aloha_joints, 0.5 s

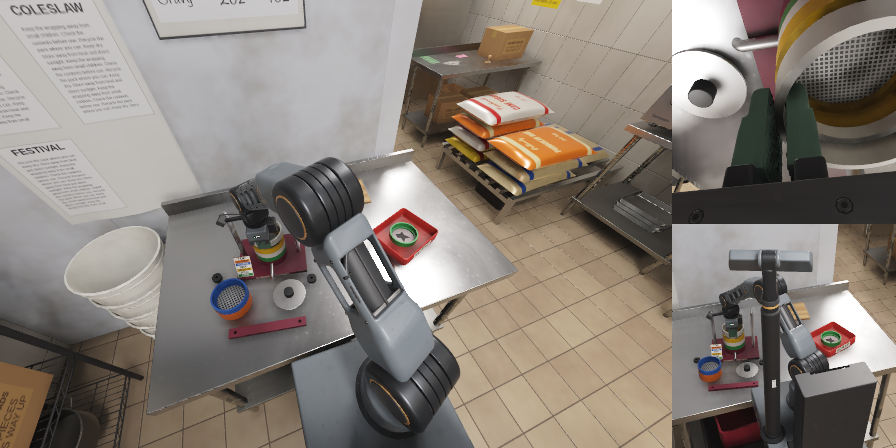R joints -24 37 91 0 52 -57, 520 205 145, 0 1 -100, 99 -16 0, 8. Torso joints 581. Base. Head -18 48. Camera 15 142 747, 63 -21 -75, -31 -95 0
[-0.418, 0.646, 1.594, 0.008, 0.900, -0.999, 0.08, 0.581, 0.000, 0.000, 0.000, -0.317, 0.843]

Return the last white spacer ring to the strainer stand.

[-0.418, 0.671, 1.599, 0.008, 0.869, -1.000, 0.00, 0.581, 0.000, 0.000, 0.000, -0.316, 0.843]
